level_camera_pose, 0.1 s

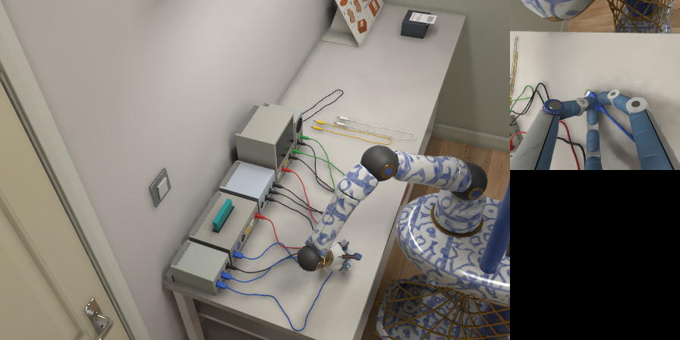R 170 1450 1029, 46 72 52, -47 69 -55, 9, tips 0 -8 143, 14 4 145, -14 3 145. Base. Camera 2287, -6 71 70, 100 8 0
R543862507546572552453569445009t500500500i500500500m500500500 B500500500

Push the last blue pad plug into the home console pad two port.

R542862507546572552453569445000i489498495m511499496
